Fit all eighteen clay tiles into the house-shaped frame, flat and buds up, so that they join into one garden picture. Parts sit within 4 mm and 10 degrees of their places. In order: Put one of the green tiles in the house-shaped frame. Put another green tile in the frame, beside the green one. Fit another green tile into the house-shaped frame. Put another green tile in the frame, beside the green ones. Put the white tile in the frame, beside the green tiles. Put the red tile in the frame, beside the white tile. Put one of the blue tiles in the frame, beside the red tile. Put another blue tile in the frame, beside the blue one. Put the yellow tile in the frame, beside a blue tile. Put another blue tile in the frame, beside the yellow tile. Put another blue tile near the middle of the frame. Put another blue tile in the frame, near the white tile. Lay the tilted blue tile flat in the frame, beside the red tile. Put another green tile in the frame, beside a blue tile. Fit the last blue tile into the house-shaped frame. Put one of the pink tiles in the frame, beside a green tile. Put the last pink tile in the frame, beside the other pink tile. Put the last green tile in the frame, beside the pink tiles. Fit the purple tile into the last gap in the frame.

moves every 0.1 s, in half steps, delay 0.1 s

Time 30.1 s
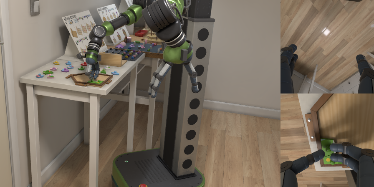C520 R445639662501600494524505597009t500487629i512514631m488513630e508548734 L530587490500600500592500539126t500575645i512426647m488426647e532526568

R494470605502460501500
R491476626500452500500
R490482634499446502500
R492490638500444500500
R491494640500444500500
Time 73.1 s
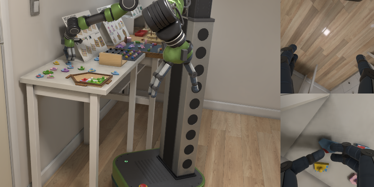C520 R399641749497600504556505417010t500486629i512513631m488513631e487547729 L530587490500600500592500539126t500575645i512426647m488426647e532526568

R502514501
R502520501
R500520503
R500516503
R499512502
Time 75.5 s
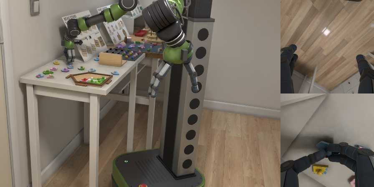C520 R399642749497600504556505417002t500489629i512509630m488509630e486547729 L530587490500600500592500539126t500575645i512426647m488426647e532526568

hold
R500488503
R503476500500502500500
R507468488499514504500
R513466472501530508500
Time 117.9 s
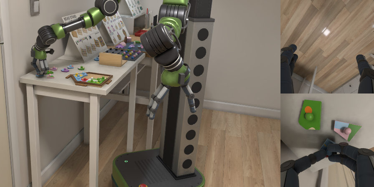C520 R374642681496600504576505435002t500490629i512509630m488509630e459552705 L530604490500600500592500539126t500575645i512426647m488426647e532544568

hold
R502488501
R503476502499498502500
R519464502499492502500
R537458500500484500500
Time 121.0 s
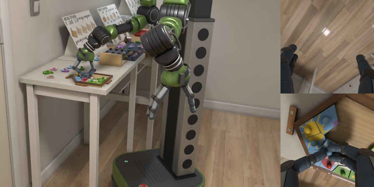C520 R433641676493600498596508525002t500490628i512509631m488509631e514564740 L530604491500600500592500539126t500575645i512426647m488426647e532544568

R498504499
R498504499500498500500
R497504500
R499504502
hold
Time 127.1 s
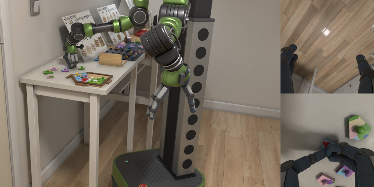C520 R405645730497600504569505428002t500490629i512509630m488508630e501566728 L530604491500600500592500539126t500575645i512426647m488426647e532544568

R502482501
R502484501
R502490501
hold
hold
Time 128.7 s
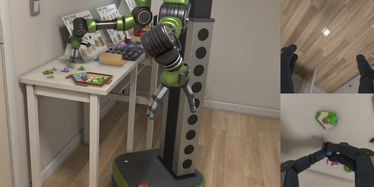C520 R410634723479598503514506401002t500490629i512509630m488508630e505566730 L530604490500600500592500539126t500575645i512426647m488426647e532544568

R533492459463604513500
R534492458458602509500
R535494456456600505500
R538494456454600501500
R539496454454598495500
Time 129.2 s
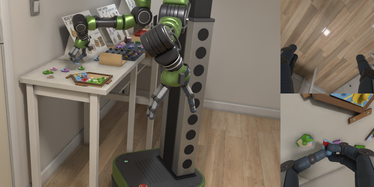C520 R416632714469595498442480421002t500490629i512509630m488508630e505566730 L530604490500600500592500539126t500575645i512426647m488426647e532544568

R539496451450596493500
R538498449451594489500
R541498445452594484500
R543500442454592478500
R545502439457592473500
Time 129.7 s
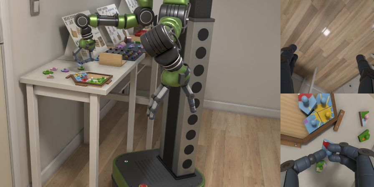C520 R425632703468594489406467487002t500490629i512509630m488508630e508566730 L530604491500600500592500539126t500575645i512426647m488426647e532544568

R549504434464588468500
R551508428471584461500
R553512425485576456500
R551516425497564453500
R542522434509544457500
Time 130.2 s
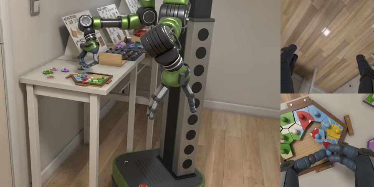C520 R435633688483597485415493552002t500490629i512509630m488508630e512565732 L530604491500600500592500539126t500575645i512426647m488426647e532544568

R532526447515528464500
R519528467511514476500
R511526486507506488500
R505518496
R502508501
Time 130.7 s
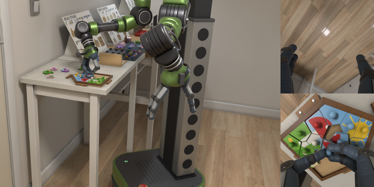C520 R442639678504600495428507569002t500490629i512509630m488508630e504566729 L530604490500600500592500539126t500575645i512426647m488426647e532544568

R502502501498500499500
hold
R499500502
hold
hold
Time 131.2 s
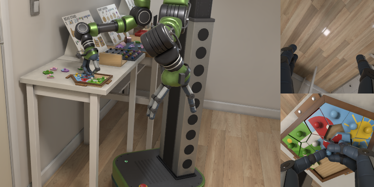C520 R442640678505600495429507570002t500490629i512509630m488508630e503566729 L530604491500600500592500539126t500575645i512426647m488426647e532544568

R499502502500498500500
R499506502502496501500
R499510502502494501500
R499512502
R500500503498500499500
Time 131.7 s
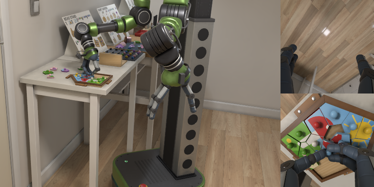C520 R442640678504600496427506569001t500490629i512508630m488508630e503566729 L530604491500600500592500539126t500575645i512426647m488426647e532544568

R499498504i500501501
R498500503500500497500
hold
hold
hold
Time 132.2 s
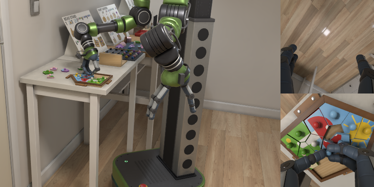C520 R442640678505600496427506568001t500490629i512508630m488508630e503566729 L530604490500600500592500539126t500575645i512426647m488426647e532544568

Ri500499500
R500504503502500497500
R502506501502500494500
R502510501502500494500
R500500503500500500500
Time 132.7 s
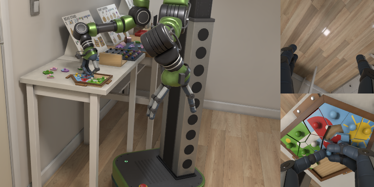C520 R442640678506600497427506569001t500490629i512508630m488508630e502566729 L530604491500600500592500539126t500575645i512426647m488426647e532544568

R502500504500500500500
hold
hold
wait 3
R502504504500498497500
R503506502
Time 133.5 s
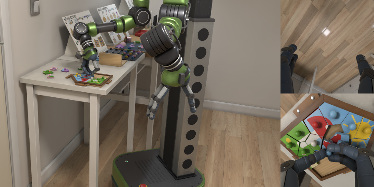C520 R442640679506600497428506569002t500490629i512508630m488508630e502566729 L530604491500600500592500539126t500575645i512426647m488426647e532544568

R503508500501496498500
R500500503500500500500
R502498501500500500500
hold
R502500501
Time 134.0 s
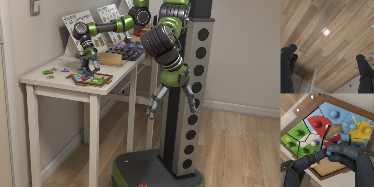C520 R442640679506600498427506568002t500490629i512508630m488508630e501566728 L530604491500600500592500539126t500575645i512426647m488426647e532544568

hold
hold
R502500501
R502496501
R504492505498500499500
R510492513
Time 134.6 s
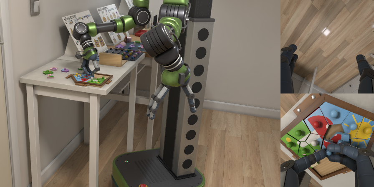C520 R442640678507600498427506568002t500490629i512509630m488508630e502566728 L530604491500600500592500539126t500575645i512426647m488426647e532544568

R517496520
R525502526
R525508526
R520512523
R514516515
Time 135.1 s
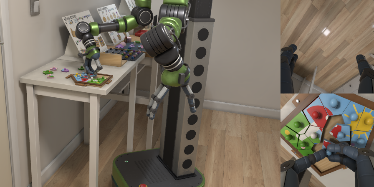C520 R446639682507600497427507568002t500490629i512509630m488508630e506566730 L530604491500600500592500539126t500575645i512426647m488426647e532544568

R507514508
R504514505
R500510503
R500508503
hold
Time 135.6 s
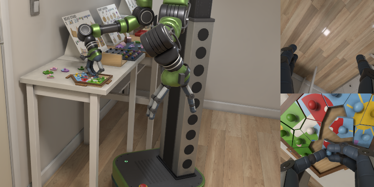C520 R447642684507600497427507568002t500490629i512509630m488508630e507566731 L530604490500600500592500539126t500575645i512426647m488426647e532544568

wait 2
R502500501t500501500
Ri500499500
Rt500499500i500501500m500501500
Rt500497500i500502500m500502500
Rt500496500i500503500m500503500
Ri500503500
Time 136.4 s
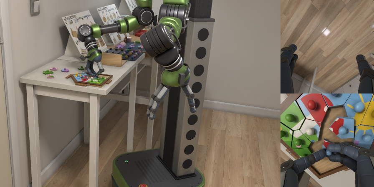C520 R447643684507600497427507568004t500488629i512510630m488510630e507566731 L530604491500600500592500539126t500575645i512426647m488426647e532544568

Rm500502500
Ri500502500
R500498503
R500492503
R500486503t500501500
R500478503m500501500
R499472502499504502500t500500501i500500501
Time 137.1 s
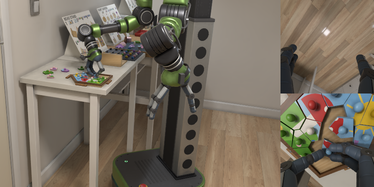C520 R447642684507600497427507568009t500486629i512512630m488512630e507566731 L530604491500600500592500539126t500575645i512426647m488426647e532544568

R493464500494516505500
R484460498490534513500t500499500
R474464495486554522500
R468474493483570530500
R464488491485576534500
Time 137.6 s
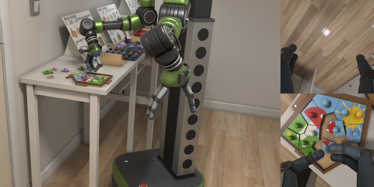C520 R445635683500600492439506579010t500486630i512513631m488513630e513565733 L530604490500600500592500539126t500575645i512426647m488426647e532544568

R466500489487574535500
R472510491492564531500
R478518493495550526500
R484520498497534518500
R490518500499520512500
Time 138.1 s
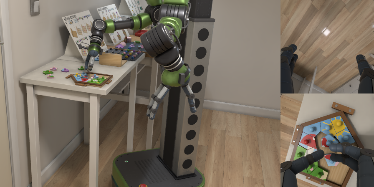C520 R437635680474596491483504598010t500486629i512513631m488513630e525562740 L530604491500600500592500539126t500575645i512426647m488426647e532544568

R496512502
hold
R502502501
R502500501499500502500
hold
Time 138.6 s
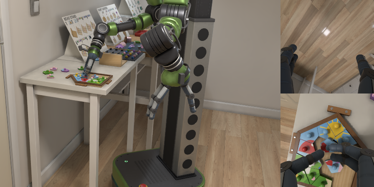C520 R436637680468595494492504600010t500486629i512513631m488513630e525562741 L530604490500600500592500539126t500575645i512426647m488426647e532544568

R500500503
hold
R500504503498500499500
R496512502498500496500
R494518501496500495500
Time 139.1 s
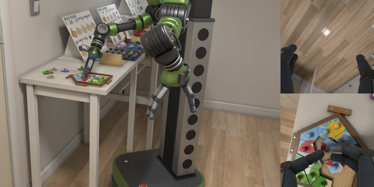C520 R436638680468595493492505600010t500486629i512513631m488513630e525562741 L530604491500600500592500539126t500575645i512426647m488426647e532544568

R494520501
R494516501
R497514500
R497508500
hold
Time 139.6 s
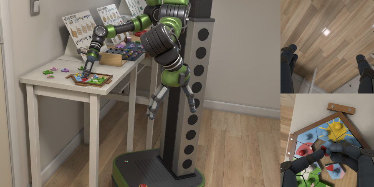C520 R434642680470595492492506599010t500486629i512513631m488513630e523563739 L530604490500600500592500539126t500575645i512426647m488426647e532544568

Ri500501500
hold
hold
hold
Rt500504500i500496500m500496500
Rt500505500
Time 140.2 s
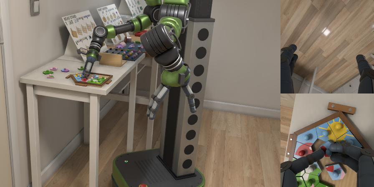C520 R434642680470595492492506599010t500486629i512513630m488513630e523563739 L530604491500600500592500539126t500575645i512426647m488426647e532544568

Ri500495500m500495500
Rt500505500i500495500m500495500
Rt500499500i500501500m500495500
Rt500501500i500500499m500500499
Rt500502499i500499499m500500499
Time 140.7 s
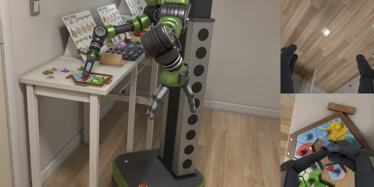C520 R434642680470595492492506599001t500490630i512509631m488508631e523563739 L530604491500600500592500539126t500575645i512426647m488426647e532544568

hold
Rt500502499
R500496503m500498499
R502492504
R500486503
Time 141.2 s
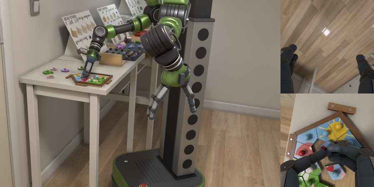C520 R434642680470595492492506599002t500490629i512509631m488509630e523563739 L530604490500600500592500539126t500575645i512426647m488426647e532544568

R500482503
R502484501
hold
hold
hold
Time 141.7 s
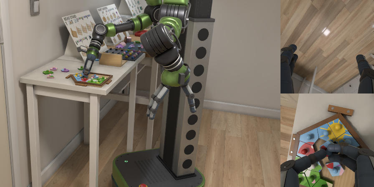C520 R435639680470595492492506599001t500490629i512509631m488509630e524563740 L530604491500600500592500539126t500575645i512426647m488426647e532544568

R499488502500498497500
R498478499500496493500
R496472492501484478500
R496478485505472464500
R494496481505466456500
R494516481507468458500
